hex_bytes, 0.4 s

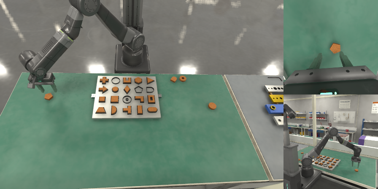R -474 789 583, 0 100 0, -100 0 -8, 58. Base. Camera 853, 6 80 59, 100 -7 0

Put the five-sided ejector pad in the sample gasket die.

8448C08188127F67FD788800800800
